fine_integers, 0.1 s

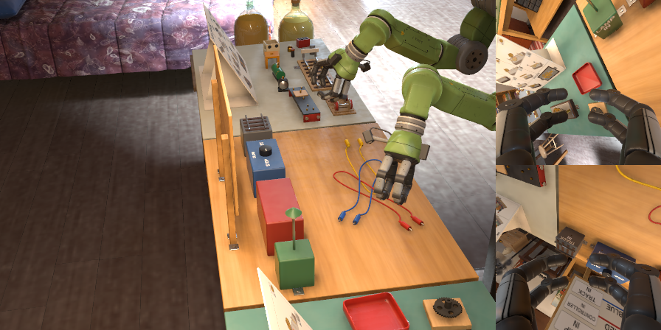R 495 -200 217, 56 -27 -79, -20 88 -44, 28, tips 18 -22 131, 18 22 131, -18 22 131, -18 -22 131. L 478 386 224, 38 48 -79, -41 -68 -61, 28, tips 18 22 131, 18 -22 131, -18 -22 131, -18 22 131. Base. Camera 853 1418 970, -7 -85 -51, -99 12 -5
49523,-20043,21748,-4380,25146,-5101,2819,1842,-2174,13104,1842,2245,13080,-1842,2246,13080,-1842,-2245,13086,47812,38551,22447,-24161,7006,-3230,2803,1842,2179,13100,1842,-2224,13082,-1842,-2224,13082,-1842,2219,13082,0,0,0

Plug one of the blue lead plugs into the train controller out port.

49162,-20600,21906,-4343,25098,-5024,2805,1842,-2234,13110,1842,2244,13095,-1842,2243,13095,-1842,-2189,13096,47449,37996,22847,-24102,7002,-3247,2795,1842,2254,13094,1842,-2274,13078,-1842,-2275,13078,-1842,2270,13079,12,67,-4
